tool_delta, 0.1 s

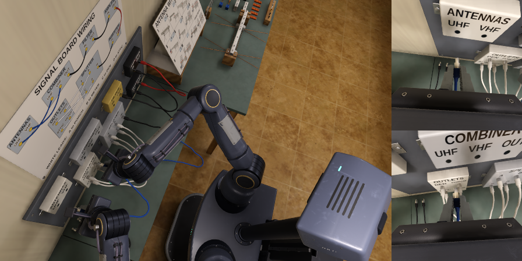R -180 910 247, -56 80 22, 37 0 93, 12. L -230 904 95, -56 80 22, 29 -5 95, 12. Base. Camera 1985, 14 91 40, 99 -15 0

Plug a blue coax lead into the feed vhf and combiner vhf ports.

R526527489502501496488 L521526492502501503488 B500500500
